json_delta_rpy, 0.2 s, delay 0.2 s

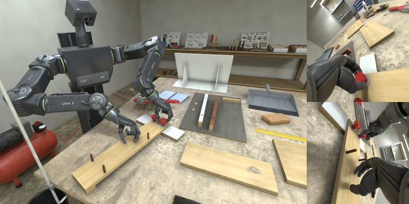R 615 -43 45, 42 -18 -89, 42 91 2, 28, tips 12 19 104, 20 60 105, 6 60 105, -8 34 56, -18 33 50. L 608 146 61, 0 0 -100, -74 -67 0, 22, tips 12 -21 104, 20 -55 105, 4 -56 105, -9 -34 50, -18 -33 46. Base. Camera 1089 -268 476, -72 53 -45, 61 79 -3

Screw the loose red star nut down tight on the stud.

{"right": {"grip": 0.38}, "left": {"position": {"x": -0.6, "y": -1.5, "z": 0.1}, "rotation": {"roll": 0.0, "pitch": 0.0, "yaw": -21.1}, "grip": 0.08, "ring": {"ring_x": 0.1, "ring_y": -0.9, "ring_z": -1.0}, "little": {"little_x": -0.1, "little_y": -0.3, "little_z": -1.1}}}
